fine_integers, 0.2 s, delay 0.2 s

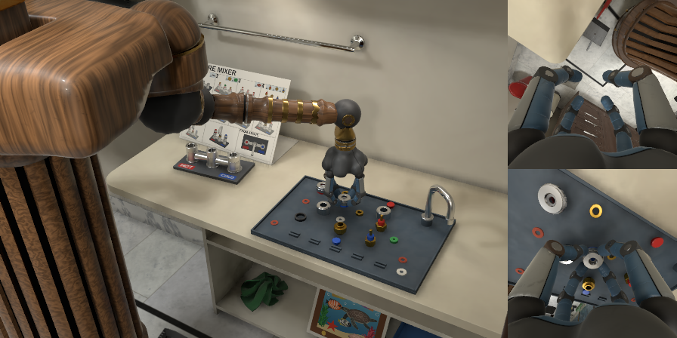R 655 -413 56, 0 0 -100, -47 -88 0, 32, tips 0 -24 178, 26 1 178, 0 27 177, -26 1 178. L 436 300 276, 0 0 -100, -26 -96 0, 60, tips 0 40 179, 39 0 179, 0 -40 179, -40 0 179. Base. Camera -692 -786 1067, 75 37 -54, 40 -91 -6
65471,-41319,5647,30459,-7659,0,3225,0,-2436,17769,2621,81,17763,-23,2749,17749,-2586,84,17774,43645,29951,27551,-31115,4182,-40,6007,0,3985,17878,3937,-1,17867,-1,-3982,17884,-3957,0,17865,0,0,0

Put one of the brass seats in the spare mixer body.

65536,-41282,4157,30454,-7657,4,1726,0,-53,16371,-573,136,15768,-25,-561,15725,623,-97,15770,43649,29952,27550,-31115,4181,-35,5984,0,3980,17881,3974,-1,17879,-1,-3985,17852,-3994,0,17877,5,16,2
